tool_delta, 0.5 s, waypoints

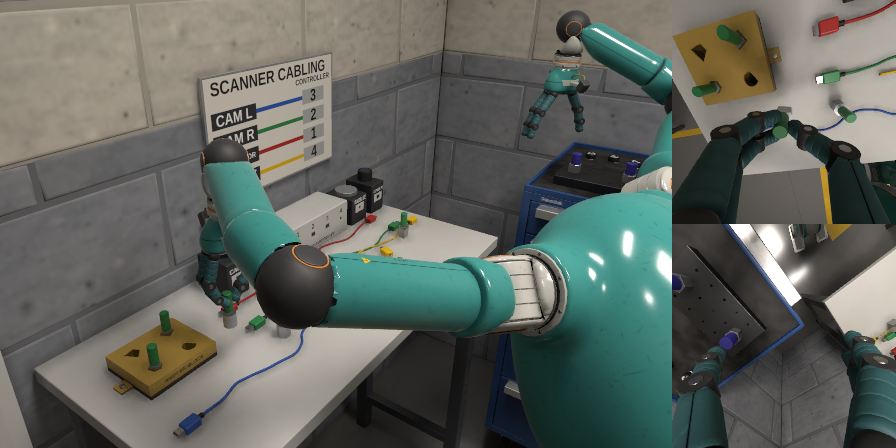R 534 368 1291, -1 100 0, -95 -1 -31, 126, tips 0 -75 146, 12 74 147, -12 74 147. L -181 508 770, -5 100 -5, 78 7 62, 5, tips 0 11 145, 12 -10 147, -12 -10 146. Base. Camera 634, 0 44 90, 100 0 0

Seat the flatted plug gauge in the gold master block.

R500500500t500500500i500500500m500500500 L531448507500506576495t500491496i500508497m500507497
